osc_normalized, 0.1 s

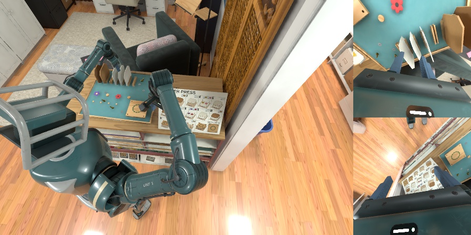R 373 -187 1321, 0 0 -100, 0 100 0, 110. L 603 448 1056, 16 3 -99, 18 98 5, 42. Base. Camera 77 -457 1952, 43 30 -85, 59 -81 1

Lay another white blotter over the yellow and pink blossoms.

[0.000, 0.000, 0.000, 0.000, 0.000, 0.000, -1.00, 0.060, -0.025, -0.006, -0.012, -0.036, 0.161, 0.29, 0.000, 0.000, 0.000]
